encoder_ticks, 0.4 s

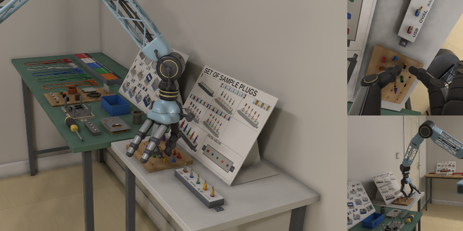R joints -31 50 -35 103 37 43 122, 705 45 59, -6 -4 -100, -83 -55 8, 17, tips 0 -21 176, 30 124 157, 0 19 178, -30 124 157. Torso joints 528. Camera 367 -1214 676, 26 90 -36, 96 -27 3
1699,2616,1648,3221,2464,2540,3440,17,0,-21,176,30,124,157,0,19,178,-30,124,157,528

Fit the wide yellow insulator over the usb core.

1707,2629,1659,3221,2474,2525,3434,17,0,-22,176,30,124,158,0,19,178,-30,124,157,528
